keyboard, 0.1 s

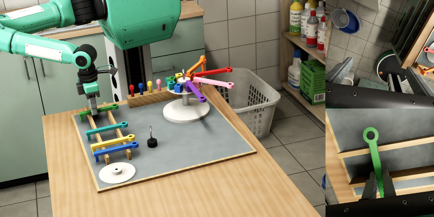R -329 883 1726, 0 100 0, 30 0 -95, 13. L 371 555 1896, 0 100 0, -90 0 -44, 110. Base. Camera 1794, -4 46 89, 100 9 0

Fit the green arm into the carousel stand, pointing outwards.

R> d2 r14 w1 q1 x13
